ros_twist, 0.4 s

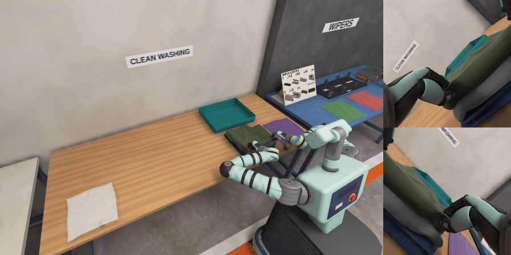R 518 -110 90, 48 2 -87, 87 -1 48, 1, tips 14 36 103, 19 49 106, 3 49 106. L 520 97 91, 49 2 -87, -87 0 -49, 0, tips 15 -36 103, 18 -49 105, 5 -48 105. Base. Camera -120 846 1064, 68 -33 -65, -44 -90 -2

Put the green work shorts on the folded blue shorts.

right_twist: {linear: {x: -0.001, y: 0.000, z: 0.003}, angular: {x: 0.00, y: 0.00, z: 0.00}}
right_gripper: {position: 0.011}
right_thumb: {thumb_x: -0.011, thumb_y: -0.096, thumb_z: 0.049}
right_index: {index_x: 0.005, index_y: 0.064, index_z: 0.031}
right_middle: {middle_x: -0.002, middle_y: 0.037, middle_z: 0.017}
left_twist: {linear: {x: -0.003, y: 0.001, z: 0.001}, angular: {x: 0.00, y: 0.00, z: 0.00}}
left_gripper: {position: 0.011}
left_thumb: {thumb_x: -0.013, thumb_y: 0.093, thumb_z: 0.046}
left_index: {index_x: 0.003, index_y: -0.064, index_z: 0.031}
left_middle: {middle_x: -0.003, middle_y: -0.038, middle_z: 0.016}
cmd_vel: {linear: {x: 0.000, y: 0.000}, angular: {z: 0.000}}
